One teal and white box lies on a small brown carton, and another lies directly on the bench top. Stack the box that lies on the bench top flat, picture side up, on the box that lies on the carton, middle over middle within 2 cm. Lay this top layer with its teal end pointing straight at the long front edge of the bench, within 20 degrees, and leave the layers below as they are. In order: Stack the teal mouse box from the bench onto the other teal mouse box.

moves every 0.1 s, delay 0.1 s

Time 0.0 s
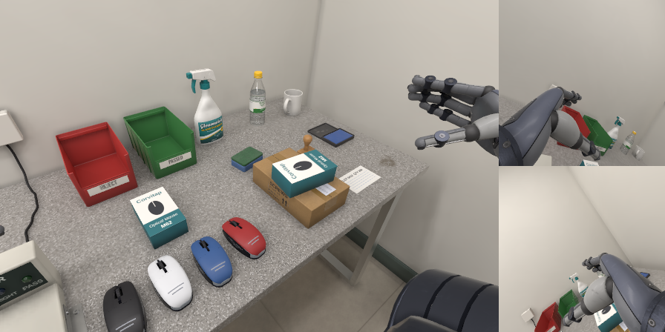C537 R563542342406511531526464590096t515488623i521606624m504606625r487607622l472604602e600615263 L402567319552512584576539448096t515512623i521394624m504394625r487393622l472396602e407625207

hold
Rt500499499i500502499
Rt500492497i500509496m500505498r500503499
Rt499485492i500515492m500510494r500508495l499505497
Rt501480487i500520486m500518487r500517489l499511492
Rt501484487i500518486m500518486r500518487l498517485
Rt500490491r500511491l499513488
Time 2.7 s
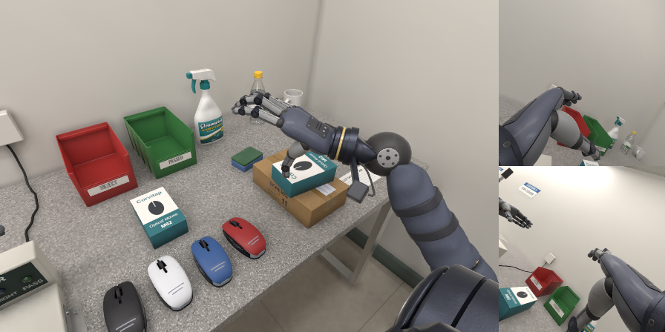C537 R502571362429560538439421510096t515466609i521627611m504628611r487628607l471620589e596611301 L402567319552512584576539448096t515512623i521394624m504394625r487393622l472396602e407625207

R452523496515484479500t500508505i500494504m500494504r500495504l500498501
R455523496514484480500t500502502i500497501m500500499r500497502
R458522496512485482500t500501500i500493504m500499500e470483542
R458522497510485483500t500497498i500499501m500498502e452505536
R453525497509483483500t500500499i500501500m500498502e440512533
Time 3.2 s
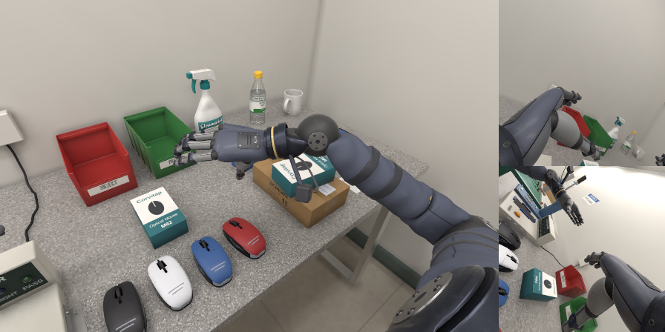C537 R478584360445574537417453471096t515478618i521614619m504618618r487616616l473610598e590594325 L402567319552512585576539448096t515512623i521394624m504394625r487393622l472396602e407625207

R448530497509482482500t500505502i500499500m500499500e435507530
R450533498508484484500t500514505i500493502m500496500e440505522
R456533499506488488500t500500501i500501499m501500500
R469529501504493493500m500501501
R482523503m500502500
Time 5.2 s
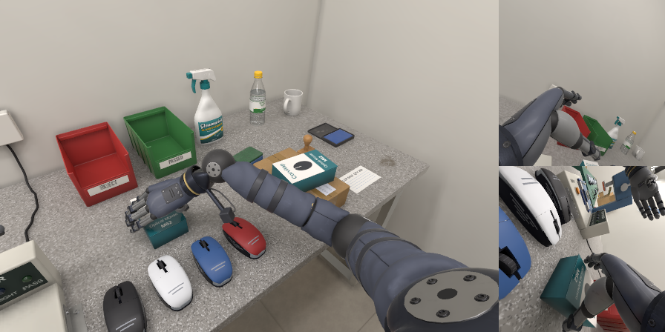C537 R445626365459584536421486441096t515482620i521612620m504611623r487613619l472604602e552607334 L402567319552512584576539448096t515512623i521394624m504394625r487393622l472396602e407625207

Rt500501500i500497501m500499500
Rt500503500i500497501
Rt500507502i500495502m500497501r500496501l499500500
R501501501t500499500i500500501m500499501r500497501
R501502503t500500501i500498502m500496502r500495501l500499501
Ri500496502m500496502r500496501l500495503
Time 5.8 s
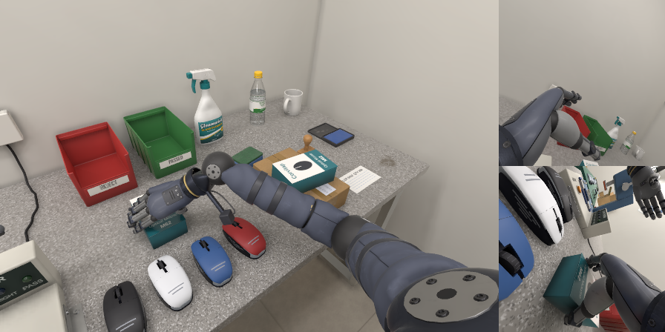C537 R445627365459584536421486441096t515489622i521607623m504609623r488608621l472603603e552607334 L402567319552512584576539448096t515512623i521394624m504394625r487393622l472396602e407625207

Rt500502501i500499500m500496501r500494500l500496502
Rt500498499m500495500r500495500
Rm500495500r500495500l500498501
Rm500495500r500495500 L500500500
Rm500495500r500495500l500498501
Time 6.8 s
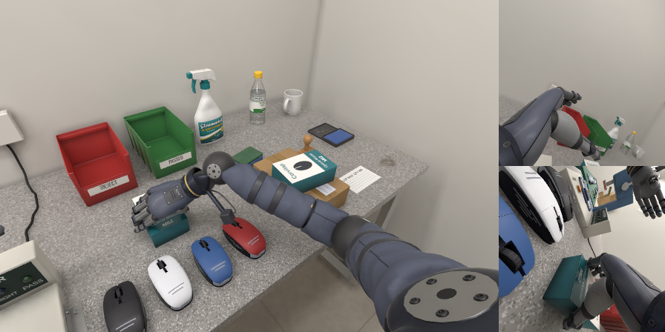C537 R445627366459584535421486441096t515484621i520606624m504594625r488594621l472593608e552607334 L402567319552512584576539448096t515512623i521394624m504394625r487393622l472396602e407625207

Rt500512503i500493502m500498500r500498500l500504498
Rt500524505i500487504m500494500r500496500
Rt500531504i500482504m500491500r500494501
Rt501526503m500489499r500493501l500502500
hold
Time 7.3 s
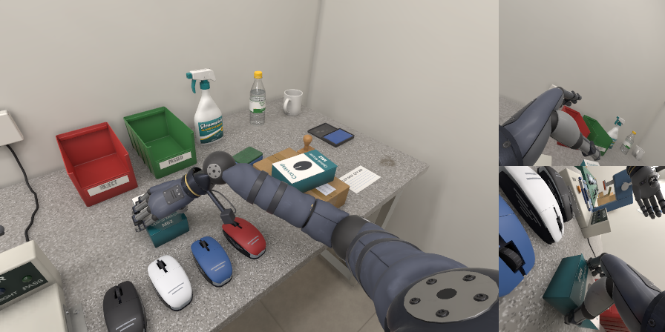C537 R445627366459584535421486441093t515490623i520603625m504593625r487594621l472593607e552607334 L402567319552512584576539448096t515512623i521394624m504394625r487393622l472396602e407625207

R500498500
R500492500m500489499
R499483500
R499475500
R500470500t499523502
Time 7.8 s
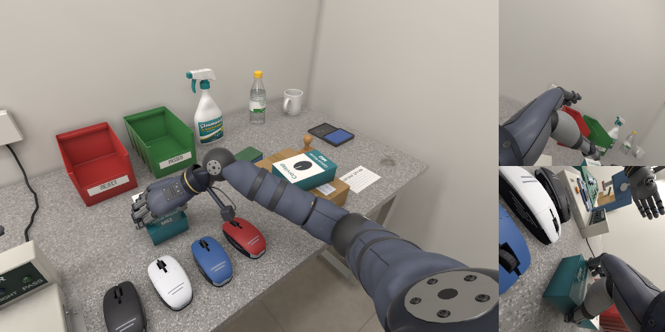C537 R445624366459584535421486441089t516492623i520601626m505593625r487593622l472595607e552606335 L402567319552512584576539448096t515512623i521394624m504394625r487393622l472396602e407625207

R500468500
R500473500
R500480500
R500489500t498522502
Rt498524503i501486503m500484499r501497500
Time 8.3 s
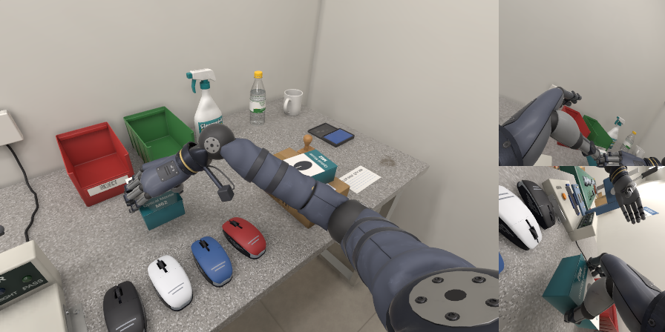C537 R445610366459584536421486441088t516493623i520600626m505593625r487593622l472595607e550600339 L402567319552512584576539448096t515512623i521394624m504394625r487393622l472396602e407625207

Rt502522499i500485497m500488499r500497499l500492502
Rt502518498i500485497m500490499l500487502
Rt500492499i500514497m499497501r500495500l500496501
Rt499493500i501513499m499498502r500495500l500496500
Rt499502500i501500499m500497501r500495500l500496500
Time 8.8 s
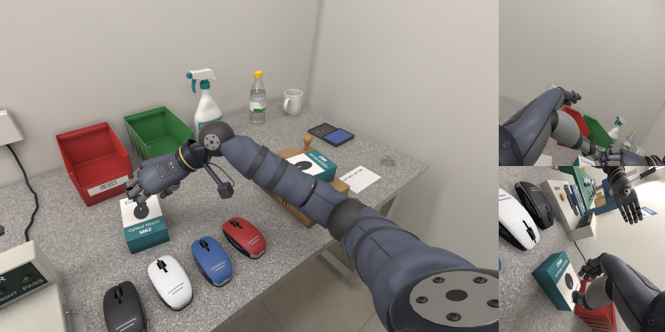C537 R445609366459584536421486441036t516525625i520579626m504573624r488585621l472584609e550600339 L402567319552512584576539448096t515512623i521394624m504394625r487393622l472396602e407625207

Rt500504499i500499499m500495500r500495500l500496500
R500499500t500489500i500498500m500513500r500504500l500505500
R500498500t500477500i500509500m500523500r500513500l501511499
R500497500t500473500i500516500m500522501r500520500l501515496
Rt500476497i500519497m500522499r500523499l500516493
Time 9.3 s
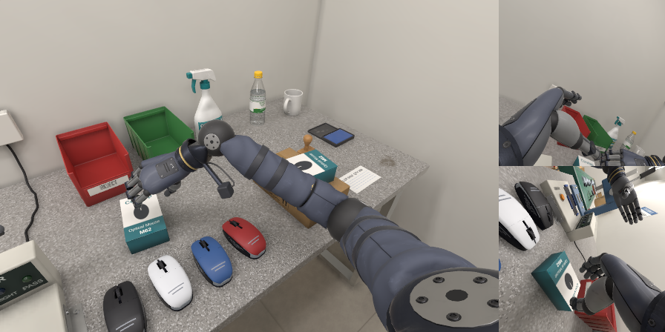C537 R445608366459584536421486441059t515511625i521587626m504583626r488586622l472588609e550600339 L402567319552512584576539448096t515512623i521394624m504394625r487393622l472396602e407625207

Rt500477493i500521493m500525494r500520495l500517490
Rt500485494m500519494r500513495
Rt500491495r500508496l500508495
Rt500497498l499505496
R498499498
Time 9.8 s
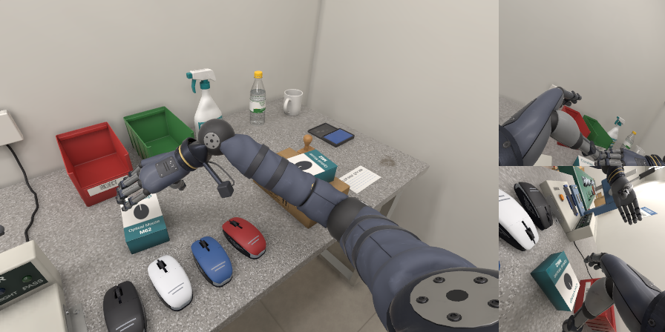C537 R445608366459584536421486441096t515480619i521614619m504615620r487614617l473607600e550600339 L402567319552512584576539448096t515512623i521394624m504394625r487393622l472396602e407625207

R492499494500502500500l499503497
R485502490500505500500
R480509487500508500500
R480518486500510500500
R487528493500510500500
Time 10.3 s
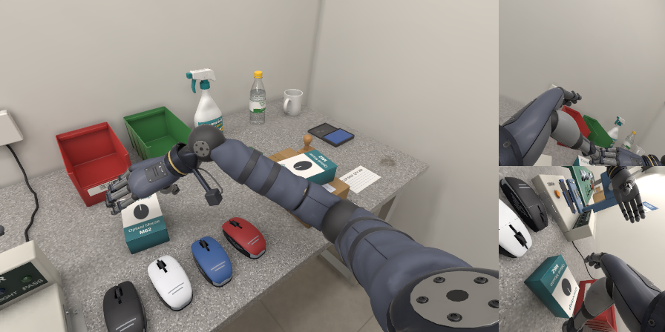C537 R440609362461584538417486446096t515479618i521615619m504616620r487616616l473609599e546601339 L402567319552512584576539448096t515512623i521394624m504394625r487393622l472396602e407625207

R494533500500508500500
R499529503500505500500
R499523502t500505503i500494503m500494503r500495503l499498501
R499518502
R499513502m500495503r500495503
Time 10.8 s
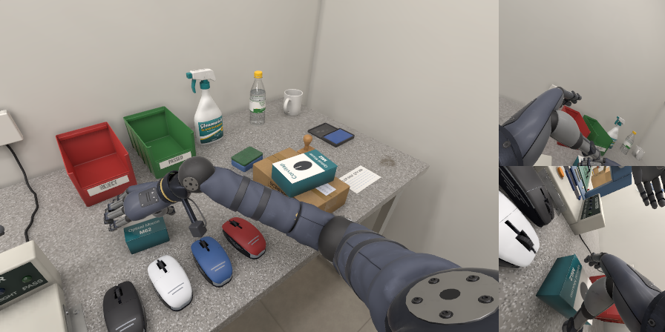C537 R436624362467584542411486457096t515480618i521613620m504614621r487615617l473608600e545608334 L402567319552512584576539448096t515512623i521394624m504394625r487393622l472396602e407625207

R500507501t500504501m500499500
Rt501500500i500501500m500500501r500499500
Rt500502500i499500500m500499500
Rt500508502i500496501m500497501
Rt500503502i500495503m500495502r500497502l500495503
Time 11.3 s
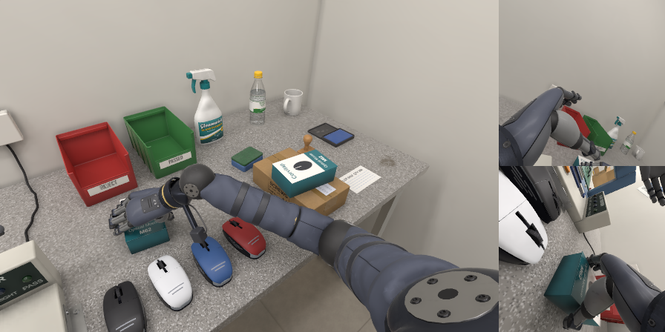C537 R436628362466584542411486456096t515485621i521610622m504610624r488610620l473604602e545609333 L402567319552512584576539448096t515512623i521394624m504394625r487393622l472396602e407625207

Ri500498502
Rt500499501m500496501r500496502l500495502
Rt500497498i500501499m500495500r500496501l500496502
Rt500498499r500495500l499499501
Rm500495500r500495500l499505498
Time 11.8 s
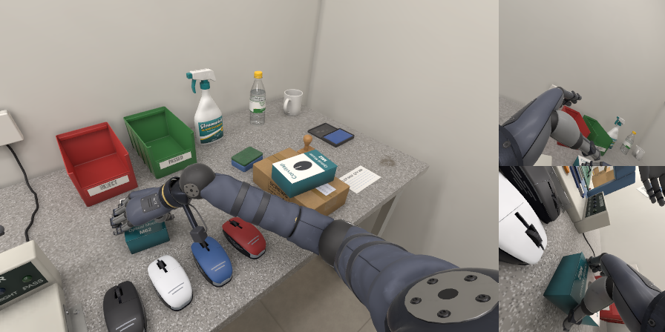C537 R436627362466584542411486456096t514483621i521610623m504603625r488605622l473597606e545609333 L402567319552512584576539448096t515512623i521394624m504394625r487393622l472396602e407625207

Rm500495500r500496500l500499500
Rm500495500r500495500l500496502
Rt501506502i500498501m500499500l500498501
R500501501t501520506i500490503m500497500r500498500l500503499
Rt501532508i500484505m500494500r500497500
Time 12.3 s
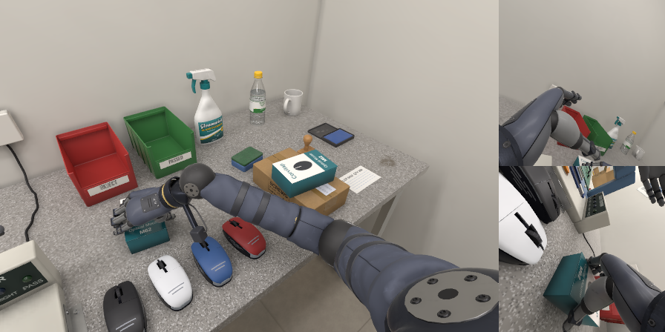C537 R436627362466584542411486456096t514480619i521609623m504598625r488599621l472595607e545609333 L402567319552512584576539448096t515512623i521394624m504394625r487393622l472396602e407625207

Rt501538507i500481505m500490500r500495501
Rt500531505i500480505m500487500r500493501
Rt499525503r501492501
R500501500m500487500
R500497500
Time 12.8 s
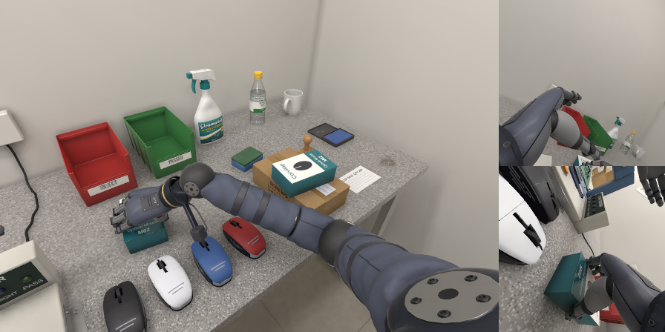C537 R436627362466584542411486456092t515495625i520606624m504598626r487598622l473597606e545609333 L402567319552512584576539448096t515512623i521394624m504394625r487393622l472396602e407625207

R500490501
R500481501i501482504m500486499r500502500
R500472500
R500469500
R500470500t501522502i500487503m499485499r500497500
